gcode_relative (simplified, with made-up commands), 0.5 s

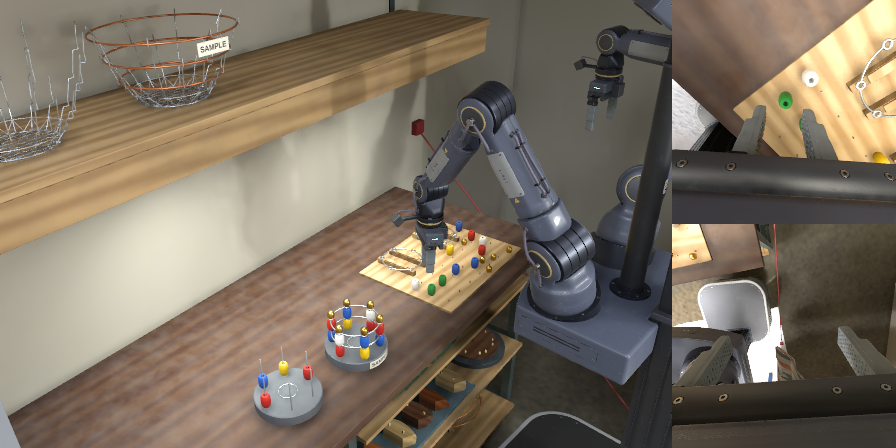R 278 -376 377, 0 0 -100, 0 -100 0, 110. L 416 207 112, 0 0 -100, 80 -60 0, 36. Base. Camera -429 1287 993, 65 -59 -48, -69 -73 -4

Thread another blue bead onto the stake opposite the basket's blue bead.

T1 G91 G1 X0.0 Y-0.5 Z-0.2
T2 G91 G1 X5.3 Y-109.5 Z-27.7
